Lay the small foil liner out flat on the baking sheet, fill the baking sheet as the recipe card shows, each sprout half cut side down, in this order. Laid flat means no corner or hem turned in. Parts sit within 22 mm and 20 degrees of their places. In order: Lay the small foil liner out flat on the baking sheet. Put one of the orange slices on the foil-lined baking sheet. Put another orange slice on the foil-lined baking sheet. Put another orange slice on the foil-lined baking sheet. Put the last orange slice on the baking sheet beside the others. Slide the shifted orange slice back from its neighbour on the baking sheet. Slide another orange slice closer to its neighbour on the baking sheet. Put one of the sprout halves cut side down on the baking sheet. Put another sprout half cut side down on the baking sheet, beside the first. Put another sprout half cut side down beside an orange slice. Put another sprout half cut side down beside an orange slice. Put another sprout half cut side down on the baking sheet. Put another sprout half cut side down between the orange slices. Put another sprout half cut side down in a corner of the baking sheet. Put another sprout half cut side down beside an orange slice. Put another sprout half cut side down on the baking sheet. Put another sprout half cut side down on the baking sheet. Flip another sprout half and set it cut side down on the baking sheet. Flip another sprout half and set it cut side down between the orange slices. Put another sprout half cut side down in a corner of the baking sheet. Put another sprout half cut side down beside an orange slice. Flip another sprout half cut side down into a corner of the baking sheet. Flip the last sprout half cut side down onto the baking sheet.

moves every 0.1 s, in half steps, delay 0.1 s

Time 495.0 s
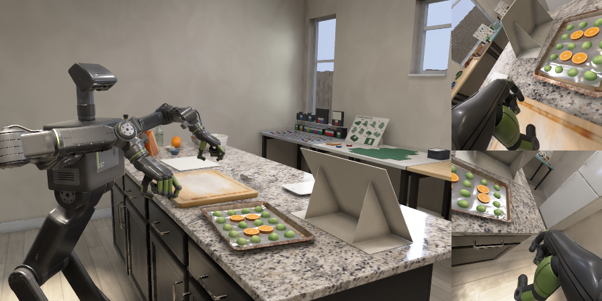C510 R453587528500600500598500478029t516516607i516578608m506544574r490541566l478539559e367542487 L484589665500600500402500522030t516484607i516422607m507457574r490460566l479461559e424544739

hold
hold
hold
hold
hold
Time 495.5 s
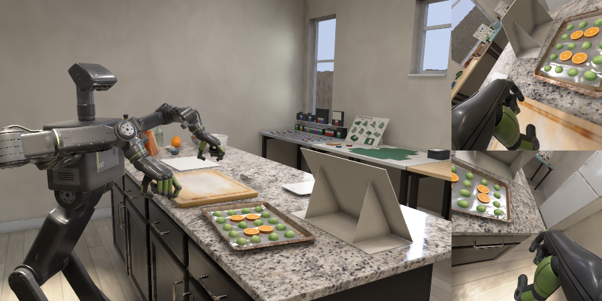C510 R453587528500600500598500478029t516516607i516578608m506544574r490541566l478539559e367542487 L484589665500600500402500522030t516484607i516422607m507457574r490460566l479461559e424544739

done
